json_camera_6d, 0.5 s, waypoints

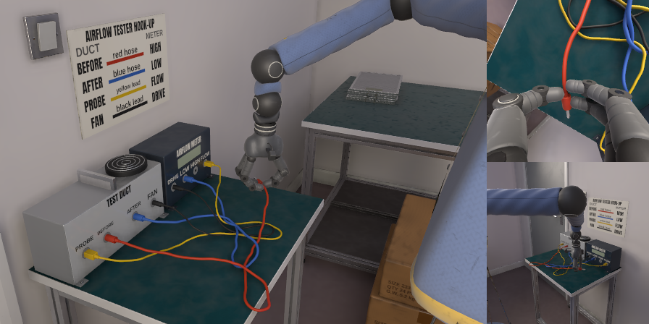R 50 74 1325, -5 88 46, -98 5 -20, 5, tips 0 -18 159, 15 5 160, -15 15 161. Camera 685, 1 -91 -42
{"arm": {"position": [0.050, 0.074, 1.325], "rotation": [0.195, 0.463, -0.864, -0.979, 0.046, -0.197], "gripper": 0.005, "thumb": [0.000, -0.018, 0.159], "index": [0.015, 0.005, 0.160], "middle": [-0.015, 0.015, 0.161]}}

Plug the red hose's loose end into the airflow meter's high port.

{"arm": {"position": [-0.005, 0.048, 1.350], "rotation": [0.516, 0.412, -0.751, -0.853, 0.169, -0.494], "gripper": 0.000, "thumb": [0.000, -0.010, 0.155], "index": [0.015, 0.000, 0.158], "middle": [-0.015, 0.008, 0.158]}}
